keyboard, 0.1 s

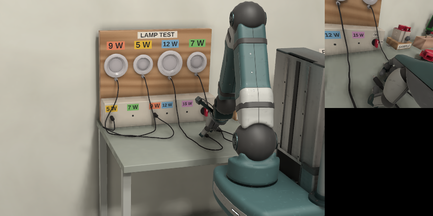R 170 654 1810, -46 85 25, 48 0 88, 19, tips 17 23 106, 17 71 107, 7 43 74. Base. Camera 1444, 1 29 96, 100 -2 0

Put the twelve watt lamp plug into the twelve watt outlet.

> f4 w1
